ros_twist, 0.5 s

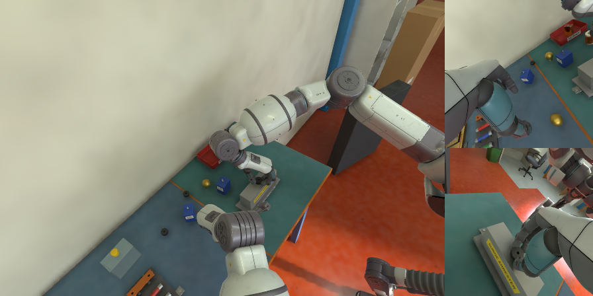R 729 -77 107, 0 -1 -100, -95 -30 0, 18, tips 14 38 152, 33 77 154, 10 77 155. L 766 203 181, 0 0 -100, -96 28 0, 48, tips 21 -11 153, 21 -104 154, 9 -54 92. Base. Camera 556 453 923, 35 -57 -74, -90 -42 -10

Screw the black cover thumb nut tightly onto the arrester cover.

right_twist: {linear: {x: 0.000, y: 0.000, z: -0.001}, angular: {x: 0.01, y: 0.00, z: 0.08}}
right_gripper: {position: 0.020}
right_thumb: {thumb_x: -0.042, thumb_y: -0.069, thumb_z: 0.027}
right_index: {index_x: 0.006, index_y: 0.042, index_z: 0.014}
right_middle: {middle_x: 0.003, middle_y: 0.037, middle_z: 0.017}
left_twist: {linear: {x: 0.000, y: 0.000, z: 0.000}, angular: {x: 0.00, y: 0.00, z: 0.00}}
left_gripper: {position: 0.048}
left_thumb: {thumb_x: 0.000, thumb_y: 0.000, thumb_z: 0.000}
left_index: {index_x: 0.000, index_y: 0.000, index_z: 0.000}
left_middle: {middle_x: 0.000, middle_y: 0.000, middle_z: 0.000}
cmd_vel: {linear: {x: 0.000, y: -0.001}, angular: {z: -0.002}}
